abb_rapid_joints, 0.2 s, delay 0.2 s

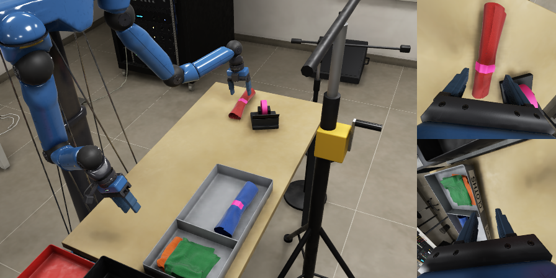R joints 20 -15 136 15 -100 -105, 393 -269 160, 42 12 -90, -91 1 -42, 40. L joints 58 24 79 7 -99 -143, 379 638 86, 14 -1 -99, 99 7 14, 77. Torso joints 782. Base. Camera 1119 -992 1165, -40 69 -60, 89 46 -6
T_ROB_R: MoveAbsJ [20.1,-14.7,136.4,14.9,-99.9,-105.5], vmax, fine, tool0;
T_ROB_R: g_MoveTo 40.1;
T_ROB_L: MoveAbsJ [57.7,24.4,78.7,7.0,-99.1,-142.6], vmax, fine, tool0;
T_ROB_L: g_MoveTo 76.7;
Set_torso [782.5];
Set_base [0.0,0.0,0.0];

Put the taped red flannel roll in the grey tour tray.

T_ROB_L: MoveAbsJ [57.8,24.7,77.8,6.9,-98.3,-142.8], vmax, fine, tool0;
Set_base [0.1,0.0,0.0];
